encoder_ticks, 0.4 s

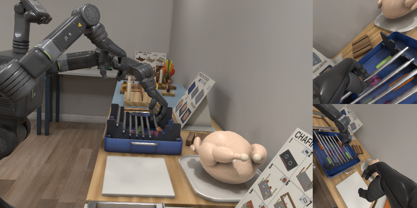R joints 112 67 -63 107 98 -94 19, 422 -294 1182, 0 0 -100, 90 43 0, 32, tips 15 23 124, 23 71 125, 7 70 126, -10 40 66, -21 39 60. L joints 107 15 -106 71 84 -65 57, 611 36 954, -17 0 -99, -98 5 17, 7, tips 15 -35 124, 21 -57 126, 4 -57 126, -13 -55 122, -28 -53 109. Torso joints 254. Base. Camera 488 -1456 1349, 8 97 -21, 99 -6 8
3322,2806,1332,3263,3168,983,2267,32,15,23,124,23,71,125,7,70,126,-10,40,66,-21,39,60,3270,2217,839,2859,3001,1303,2698,7,15,-35,124,21,-57,126,4,-57,126,-13,-55,122,-28,-53,109,254,0,0,2048

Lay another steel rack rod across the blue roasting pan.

3322,2806,1332,3264,3168,983,2267,32,15,24,124,23,71,125,7,70,126,-10,40,66,-21,40,60,3257,2225,819,2871,2994,1342,2713,0,14,-49,119,21,-49,123,4,-54,123,-12,-53,121,-28,-54,109,254,0,0,2048
